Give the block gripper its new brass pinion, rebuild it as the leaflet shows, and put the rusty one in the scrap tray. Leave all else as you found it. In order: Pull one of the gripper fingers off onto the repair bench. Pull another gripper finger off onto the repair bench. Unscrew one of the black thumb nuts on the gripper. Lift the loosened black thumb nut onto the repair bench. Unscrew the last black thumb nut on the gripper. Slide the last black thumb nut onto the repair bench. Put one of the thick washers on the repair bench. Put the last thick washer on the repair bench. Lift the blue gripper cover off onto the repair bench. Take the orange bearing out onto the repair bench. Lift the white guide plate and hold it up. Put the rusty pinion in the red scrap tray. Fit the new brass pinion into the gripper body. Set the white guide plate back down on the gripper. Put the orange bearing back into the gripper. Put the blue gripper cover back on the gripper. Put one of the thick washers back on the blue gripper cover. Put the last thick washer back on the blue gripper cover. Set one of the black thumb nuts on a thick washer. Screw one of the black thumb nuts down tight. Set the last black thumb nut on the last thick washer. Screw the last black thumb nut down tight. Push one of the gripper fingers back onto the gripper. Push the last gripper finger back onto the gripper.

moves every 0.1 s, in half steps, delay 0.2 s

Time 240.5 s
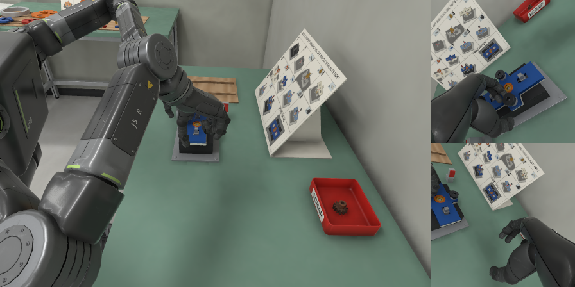C538 R497594372500600500587500550055t515512625i524582625m506582625r490540566l479539559e455578290 L479618430501600500400501500039t515478624i523421626m506427625r490460566l479461559e423557504

L547498502i500501500m500506499e511506489
L540498552m500501500e485504522
L513498577
L472500568
L448498539t493493499
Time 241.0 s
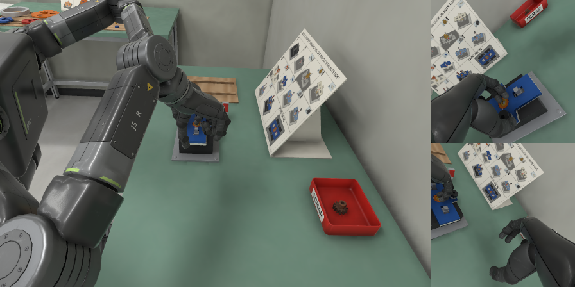C538 R497595372500600501587500550055t515512625i524582625m506582625r490540566l479539559e455578290 L485618428500600500400500501040t521483625i524428626m506428625r490460566l479461559e428557498

L454498487t498498500
L480496450
L494500430t501500500e542486445
L495500428i501507499
L505498459i500506499
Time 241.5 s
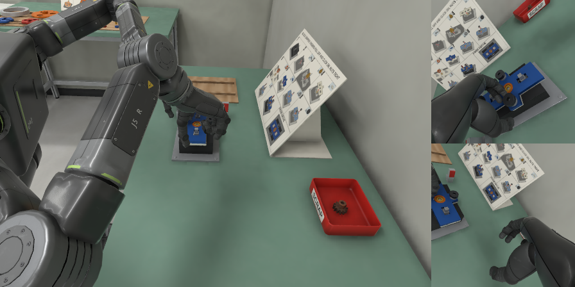C538 R497594372500600500587500550055t515512625i524582625m506582625r490540566l479539559e455578291 L479618430501600500400501500040t514479625i524421626m506427625r490460566l479461559e423557504

L518498500i500501500m500507499
L520498532m500502500
L509500541
L501500528m500499500
hold
